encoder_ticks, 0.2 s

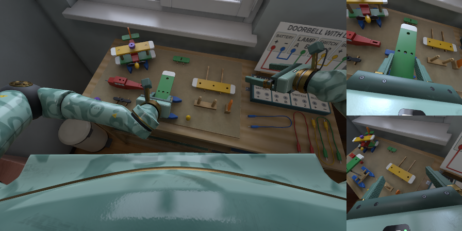R joints -10 59 4 122 -128 48 -19, 454 -322 1020, 71 41 -57, 50 -87 0, 110. L joints 60 29 -103 126 30 -105 -54, 398 46 945, 76 -17 -63, -23 -97 -1, 55. Torso joints 404. Base. Camera 104 -1 1418, 41 0 -91, 0 -100 0
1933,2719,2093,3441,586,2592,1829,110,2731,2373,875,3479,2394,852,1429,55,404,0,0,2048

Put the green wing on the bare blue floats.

1933,2719,2093,3441,587,2592,1828,110,2728,2368,869,3467,2382,863,1429,45,404,0,0,2048
